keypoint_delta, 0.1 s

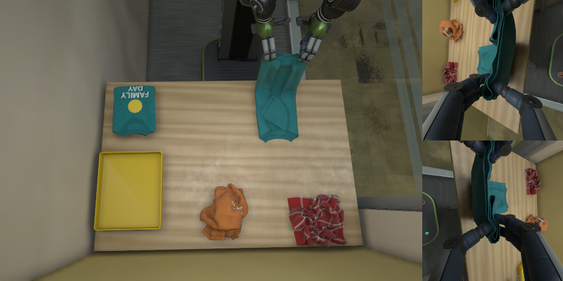R 222 886 517, 26 77 -58, 1 -61 -79, 0, tips 0 -6 142, 12 9 145, -12 9 145. L 344 886 518, -26 77 -59, -1 61 79, 0, tips 0 6 142, 12 -9 145, -12 -10 145. Base. Camera 1093, 1 97 22, 100 -1 0

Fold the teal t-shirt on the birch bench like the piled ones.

R503507471498496495498495495t500514493i500487495m500487494 L503506470500498497500498497t500486492i500513495m500513494 B500500500
